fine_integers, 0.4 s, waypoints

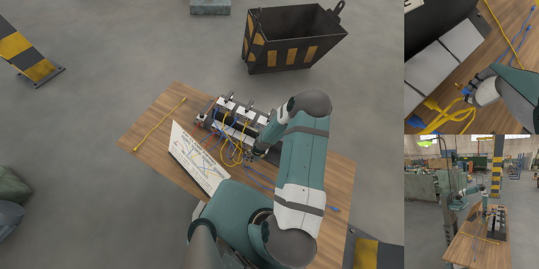R 409 153 890, -11 58 -81, 3 -81 -59, 8, tips 15 34 124, 21 59 125, 5 56 125. Base. Head 34 63. Camera -7 208 1811, 38 25 -89, 55 -83 0
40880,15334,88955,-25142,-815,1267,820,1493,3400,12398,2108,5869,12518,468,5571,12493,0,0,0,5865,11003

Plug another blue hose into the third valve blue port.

41515,17927,88083,-25447,2188,741,0,1734,5600,11527,2031,4412,11922,487,4847,12162,2,0,2,5851,11002
